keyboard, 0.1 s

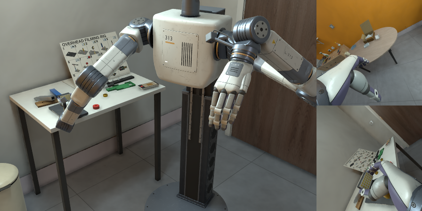R -467 724 1533, -66 -2 75, 75 -1 66, 49, tips 22 13 124, 26 77 125, 9 77 125, -10 43 56, -22 42 51. L 167 409 773, 0 100 0, 54 0 84, 96, tips 15 12 123, 21 -106 124, 4 -106 125, -13 -107 122, -28 -104 102. Base. Camera 841, 0 45 90, 100 0 0

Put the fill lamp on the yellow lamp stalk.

R> r1 x15
